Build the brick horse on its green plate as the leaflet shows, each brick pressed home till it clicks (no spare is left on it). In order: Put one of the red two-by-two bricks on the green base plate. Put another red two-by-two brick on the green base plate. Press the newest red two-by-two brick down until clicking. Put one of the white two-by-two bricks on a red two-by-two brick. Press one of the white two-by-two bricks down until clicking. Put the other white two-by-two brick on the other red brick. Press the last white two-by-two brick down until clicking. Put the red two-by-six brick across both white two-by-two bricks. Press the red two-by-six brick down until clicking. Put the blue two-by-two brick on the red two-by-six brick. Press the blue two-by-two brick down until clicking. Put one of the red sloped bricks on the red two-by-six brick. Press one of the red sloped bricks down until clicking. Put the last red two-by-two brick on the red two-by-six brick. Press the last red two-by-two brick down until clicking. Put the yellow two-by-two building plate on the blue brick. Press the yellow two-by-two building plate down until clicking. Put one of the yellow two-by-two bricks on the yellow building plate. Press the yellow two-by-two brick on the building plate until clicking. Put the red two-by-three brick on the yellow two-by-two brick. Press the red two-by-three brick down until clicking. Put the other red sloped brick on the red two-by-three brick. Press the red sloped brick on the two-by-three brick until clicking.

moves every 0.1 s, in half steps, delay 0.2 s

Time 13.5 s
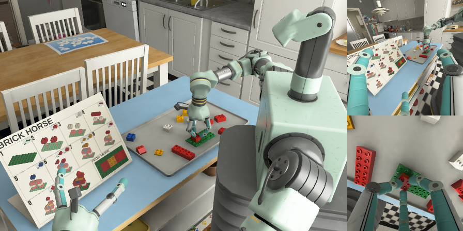C533 R529703535499600499572501570021t500485643i520506645m481506645e592635567 L457642388507514599592462499142t500582647i571459647m429459647e512670323

R506498501497498504500
R508500501493496509500
R510500501493498509500
R508504499
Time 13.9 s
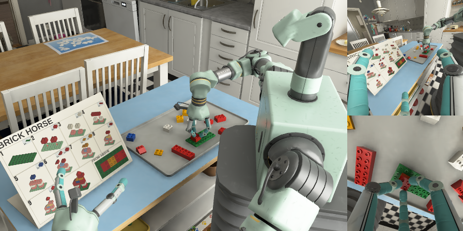C533 R529703535499600499571501570021t500485643i520506645m481506645e592635567 L456642388507514599592462499142t500582647i571459647m429459647e512670323

R504504499496500502500
R502506500
R502508500
R502508500
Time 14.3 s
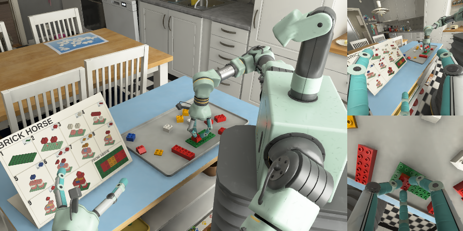C533 R530704535495600496570506571021t500485643i520506645m481506645e594631568 L457642388507514599592462499142t500582647i571459647m429459647e512670323

R502510500
R502514500
hold
hold
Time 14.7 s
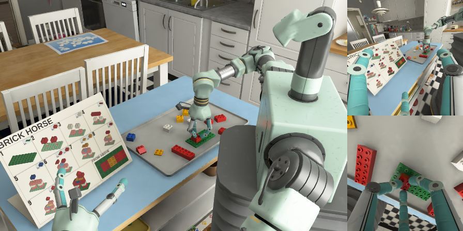C533 R529704535495600495570507571021t500485643i519506645m481506645e595631568 L457642388507514599592462499142t500582647i571459647m429459647e512670323

hold
R504504499
R504498499
R504494499
R502492500
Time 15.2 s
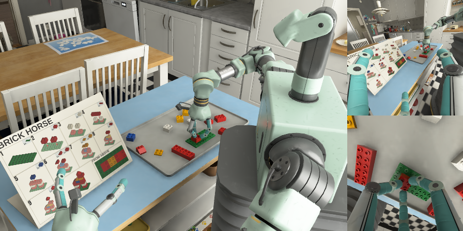C533 R529705535495600496570507571021t500485643i519506645m480506645e594631568 L456642388507514599592462499142t500582647i571459647m429459647e512670323

hold
R500494500
R502498500
R502500500
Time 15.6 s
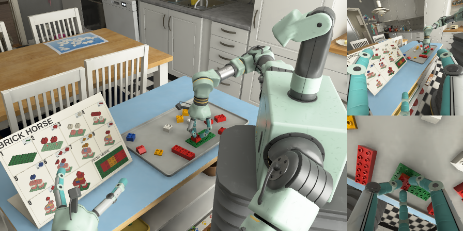C533 R529704536495600495570507571021t500485643i519506645m480506645e594631568 L456642388507514599592462499142t500582647i571459647m429459647e512670323

R502504500
hold
hold
R502500498
